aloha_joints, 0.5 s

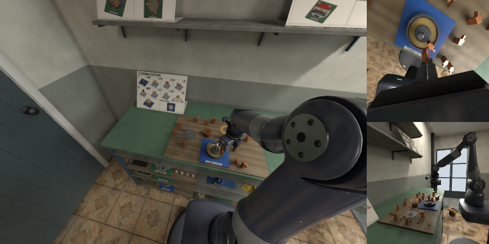R joints -5 17 107 0 56 141, 400 26 139, 1 0 -100, 70 -72 1, 5. Torso joints 513. Base. Camera 19 171 690, 68 15 -72, 22 -98 0
[-0.079, 0.296, 1.870, -0.005, 0.969, 2.454, 0.05, 0.513, 0.000, 0.000, 0.000]

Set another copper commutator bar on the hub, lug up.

[-0.076, 0.328, 1.872, 0.003, 0.946, 2.437, 0.00, 0.513, 0.000, 0.000, 0.000]
